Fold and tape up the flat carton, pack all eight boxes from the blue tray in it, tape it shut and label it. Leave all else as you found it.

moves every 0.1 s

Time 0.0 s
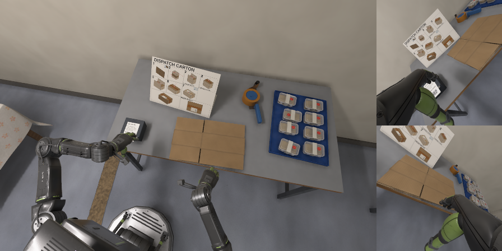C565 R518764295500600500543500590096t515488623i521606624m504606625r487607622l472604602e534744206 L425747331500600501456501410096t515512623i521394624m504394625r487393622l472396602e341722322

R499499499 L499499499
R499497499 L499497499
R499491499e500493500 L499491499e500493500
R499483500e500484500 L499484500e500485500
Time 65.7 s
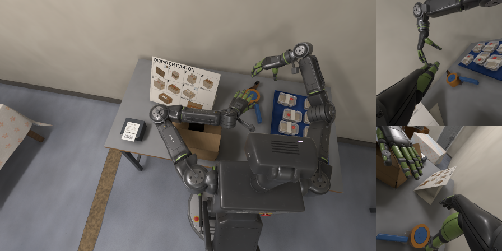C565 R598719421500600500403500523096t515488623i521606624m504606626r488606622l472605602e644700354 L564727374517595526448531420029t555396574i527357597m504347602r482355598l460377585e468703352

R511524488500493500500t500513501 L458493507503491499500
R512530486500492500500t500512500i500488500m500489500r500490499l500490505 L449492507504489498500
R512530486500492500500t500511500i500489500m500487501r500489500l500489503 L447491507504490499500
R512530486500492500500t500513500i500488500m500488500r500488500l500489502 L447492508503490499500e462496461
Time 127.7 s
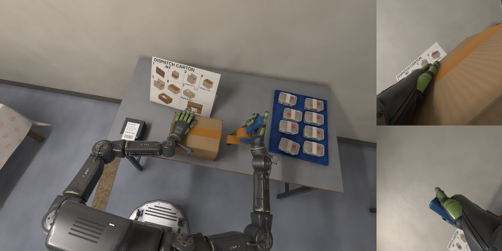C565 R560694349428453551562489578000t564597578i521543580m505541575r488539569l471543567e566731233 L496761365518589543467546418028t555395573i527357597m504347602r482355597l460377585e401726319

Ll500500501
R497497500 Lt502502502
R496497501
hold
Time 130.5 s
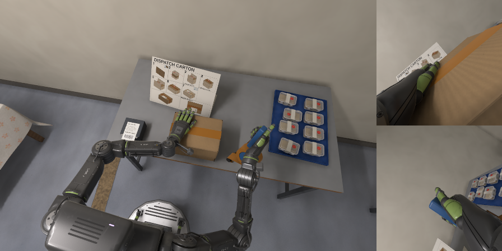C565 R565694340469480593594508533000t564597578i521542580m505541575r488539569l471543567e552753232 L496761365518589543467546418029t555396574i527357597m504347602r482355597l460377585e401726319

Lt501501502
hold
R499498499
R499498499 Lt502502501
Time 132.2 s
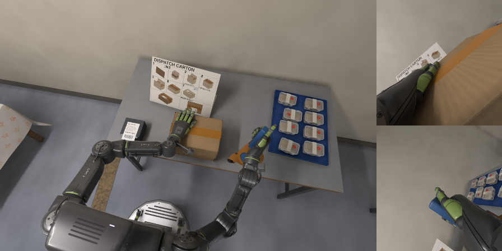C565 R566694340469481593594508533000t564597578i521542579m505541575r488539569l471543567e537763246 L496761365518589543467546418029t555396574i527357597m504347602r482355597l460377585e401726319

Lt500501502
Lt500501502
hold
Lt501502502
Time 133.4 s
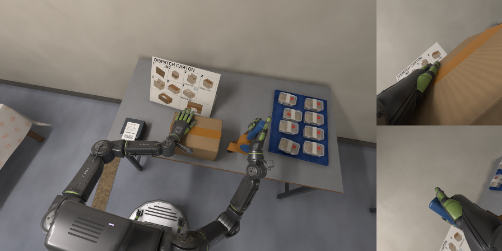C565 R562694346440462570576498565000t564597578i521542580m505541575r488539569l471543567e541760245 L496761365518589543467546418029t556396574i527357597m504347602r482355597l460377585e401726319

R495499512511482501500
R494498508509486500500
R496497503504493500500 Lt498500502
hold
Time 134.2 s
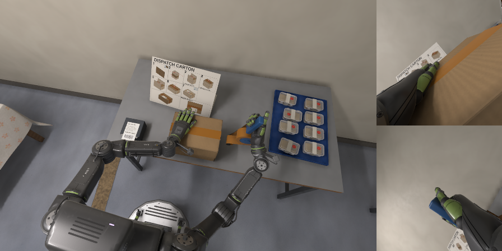C565 R560694349428453551562490578000t564597578i521542580m505541575r488539569l471543567e537758255 L496761365518589543467546418029t554396574i527357597m504347602r482355597l460377585e401726319

R487497502500500501500 Lt500501502
R483498502 Lt503502501
R484498502 Lt501501501
R486498502500501500500 Lt501502501
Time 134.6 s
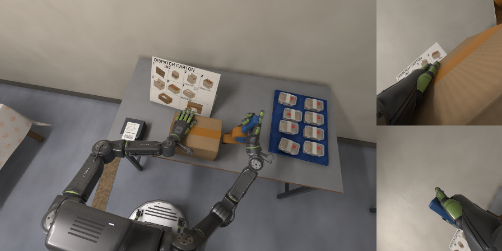C565 R555694350429452551562490578000t564597578i521542580m505541575r488539569l471543567e535760255 L496761365518589543467546418029t555396574i527357597m504347602r482355597l460377585e401726319

R487498502 Lt500501502
R488498501
R489497501
R490498501
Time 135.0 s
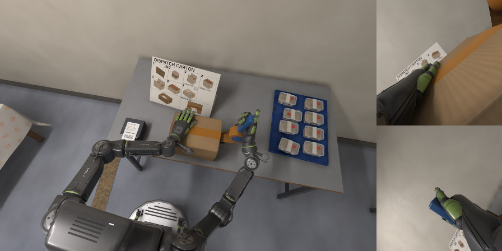C565 R551694351429453552563490577000t565596579i521542580m505541575r488539569l471543567e534762254 L496761365518589543467546418029t555396574i527357597m504347602r482355597l460377585e401726319

R493498501 Lt502502502
Ri500499495
Lt502502501
hold
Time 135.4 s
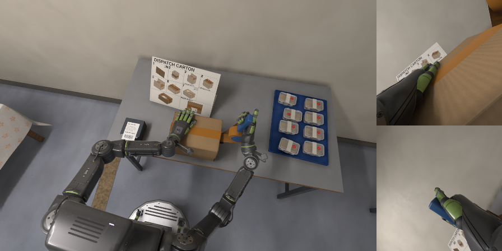C565 R550694351428454552563489577000t565596579i521542580m505541575r488539569l471543567e534761254 L496761365518589543467546418029t555396574i527357597m504347602r482355597l460377585e401726319

R496498500
R494498501
R494498501
hold
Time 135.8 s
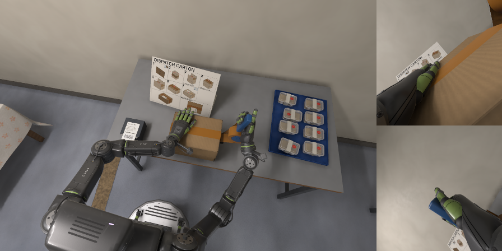C565 R549694351428455552563489577000t565596579i521542580m505541575r488539569l471543567e534761254 L495761366518589543467546418029t556396574i527357597m504347602r482355597l460377585e400726319

hold
R498490500501500505500r500500496
R499482499501500506500 Lt501502502
R495479500501500504500 Ll501502502
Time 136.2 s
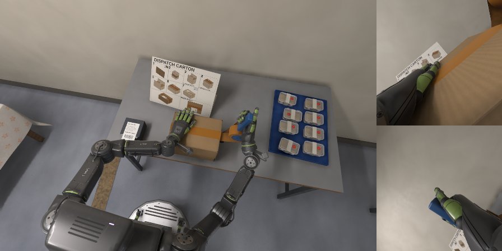C565 R549690351428454552563489577000t565596579i521542580m505541575r488539569l471543567e535760255 L495761366518589542467546418030t556396574i527357597m504347602r482355597l460377585e400726319

R488482502500500500500 Ll501500500
R483484503500500498500r500501495 Lt500501502l501501501
R481485503499500498500 Lt501501502l500499499
R480486503499500497500 Lt500501502
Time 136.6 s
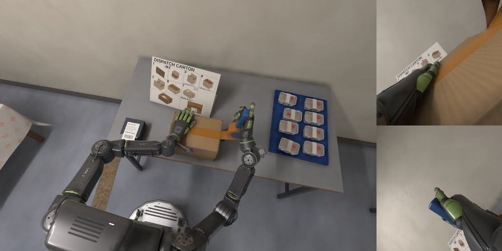C565 R543684352424462553561485578000t565596579i521542580m505541575r488539569l471543567e539757256 L495761366518589543467546418029t556396574i527357597m504347602r482355597l460377585e400726319

R479488504499500497500 Ll500501500
R478490505499500496500 Ll500501500
R477491504499500495500 Lt502502502
R477494504499500495500
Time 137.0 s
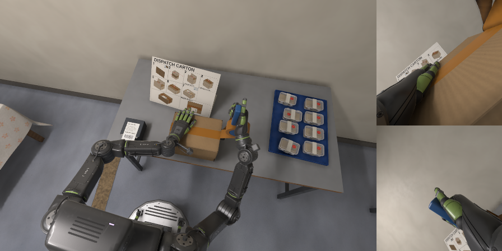C565 R535682354420473553559479578000t565596579i521542580m505541575r488539569l471543567e542754257 L495761366518589543467546418029t555396574i527357597m504347602r482355597l460378585e400726319

R477496504498500495500l500500498 Lt502502502
R478499505498500494500
R478500504499500494500
R479501504499500494500
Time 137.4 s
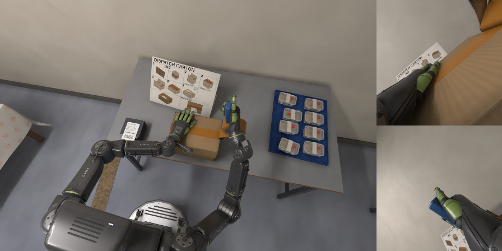C565 R526682356417484553556474579000t565596579i521542579m505541575r488539569l471543567e543751258 L495761366518589543467546418029t556396574i527357597m504347602r482355597l460378585e401726319

R479502504498500494500
R479502504498500494500
R479503504499500494500
R478503504499500494500
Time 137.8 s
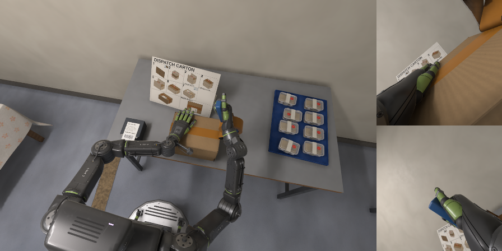C565 R518684358416496554553470580000t565596579i521542579m505541575r488539569l471543567e544750260 L495761366518589543467546418030t556396574i527357597m504347602r482355597l460378585e401726319

R478504504499500494500
R479504503499500495500
R479504504499500495500 Lt501501501
R478505504499500496500 Lt500501501
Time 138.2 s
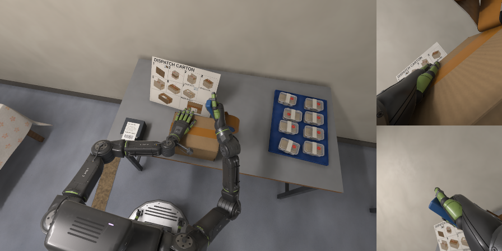C565 R510687360416507554549466580000t565596579i521542579m505541575r488539569l471543567e543748262 L495761365518589543467546418029t556396574i527357597m504347602r482355597l460378585e401726319

R478506504499500496500
R479507504499500496500 Lt499501502
R480508504499500496500 Lt500501502
R481508504499500496500 Lt499501502
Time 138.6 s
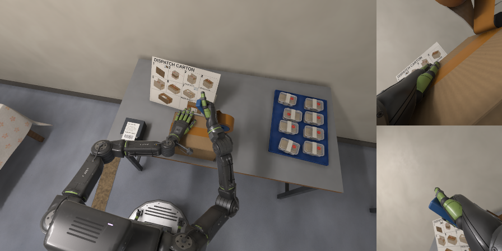C565 R501690361417517554545463581000t565596579i521542579m505541575r488539569l471543567e542748264 L495761365518589542467546418029t555396574i527357597m504347602r482355597l460378585e401726319

R482507504499500497500 Lt498500502
R488505502500500499500
R495502501 Lt498500502
Lt496500502
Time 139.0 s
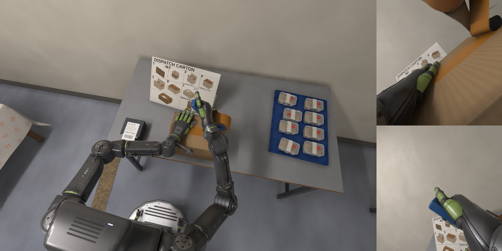C565 R498691362418520553544462581000t565596579i521542579m505541575r488539569l472543567e540748266 L496761365518589543467546418029t554395574i527357597m504347602r482355597l460377585e401726319

Lt497500501
R497502501500500502500
R486505503500500499500 Lt497500501
R474508505499500497500 Lt496500502
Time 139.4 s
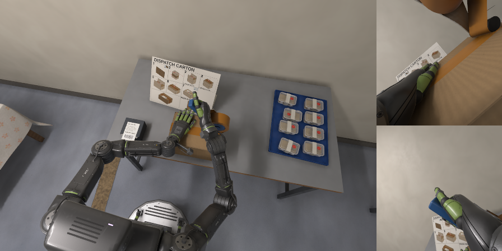C565 R494693363419524553542461582000t565596579i521542579m505541575r488539569l471543567e539748267 L496761365518589543467546418028t552395574i527357597m504347602r482355597l460377585e401726319

R468508507499500497500
R468507507500500497500 L497503500
R472505506500500499500 L497494500
R478503504 L496485497500500501500
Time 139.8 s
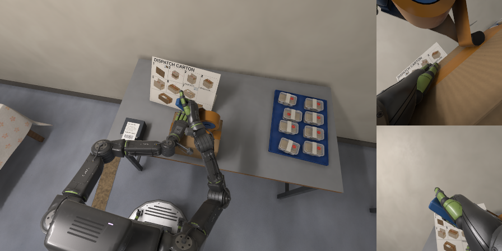C565 R482696366420530553539460583000t565596579i521542579m505541575r488539569l472543567e533748272 L495759365517589542466546418028t550395576i527357597m504347602r482355597l460378585e401726319

R486501502501500502500 L491484481500503501500t501500500e487491505
R493501499501500502500 L486490462500507500500t505500499e477496505
R496500498 L482496453500509500500t506501498e473501503
R497500499 L480499451499510501500
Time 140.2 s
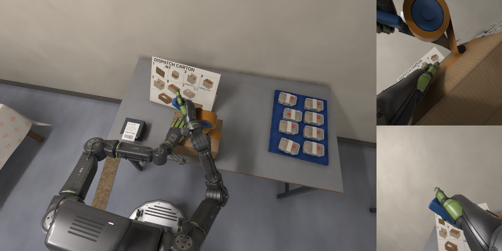C565 R479696366420530553539459582000t565596579i521542579m505541575r488539569l471543567e531749274 L489756349521589541458546422029t556396575i527357597m504347602r482355597l460378585e393724321

R497500500 L480499451499510501500t503501499
R497501501 L481500452499510501500t499499500
R496500501 L483502457499509501500t499499500e483505498
R496500501 L486505465499507501500e487503499
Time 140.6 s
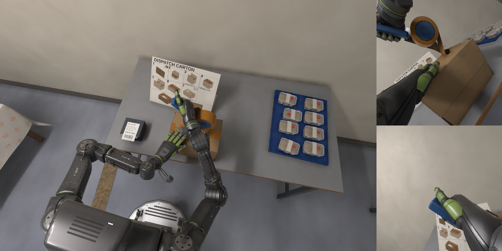C565 R478696366420530553539459583000t565596579i521542579m505541575r488539569l472543567e530749274 L482757330526589537447545428029t556396574i527357597m504347602r482355597l460378585e383727320

R493500501 L492512479499504500500t501500500e494506497
R488500502 L497516491
R481500503 L499512498
R475501505500500502500 L499507500t499500500
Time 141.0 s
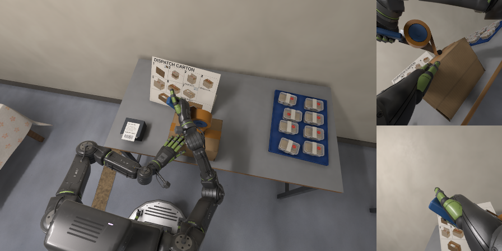C565 R472696367421531553539459583000t565596579i521542579m505541575r488539569l472543567e526749276 L481761327528589537446546429031t557396574i527355595m504345600r482354596l460377584e381730319

R470502506500500501500 Ll500501501
R468502507e482501508 Li500502503m500502503l500501501
R467501506e490496508 Lm500503503r500502502
R468501506501501502500e495492509 L499504499t498499500i500503504m500502503
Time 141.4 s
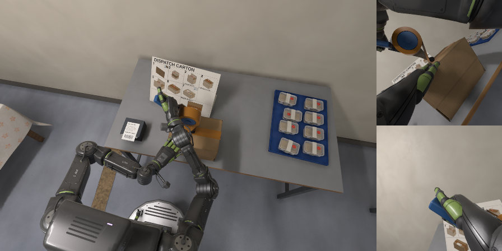C565 R459697371421532552538459583000t565596579i521542579m505541575r488539569l471543567e520747281 L481761327528589537446546430031t556396574i527355595m504345600r482354596l460377584e381730319

R468502506501501501500e495491510 Lt501500500m500502502r500503503
R467501506e493490510 Li500504504m500503504
R467501506501500502500e489491510 Lt500500501m500506506r500503504
R468501506501500502500e481497509 Lt499500500m500504503r500503504
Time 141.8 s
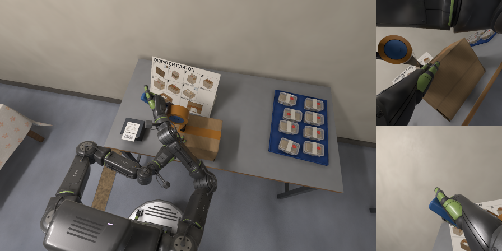C565 R445698374422534553538458583000t565596579i521542579m505541575r488539569l471543567e518741287 L481761327528588537446547430030t557396574i527356596m504346601r482354597l460377585e381730319

R468502506500500502500e474501508 Li500504504m500507507l500500501
R470501506500500502500e473503506 Lt497499500m500503502r500503503
R481501503501500502500e482504503 Lt498499500i500504504m500507506
Rl500500498e493505499 Lt498499500i500504505m500502501
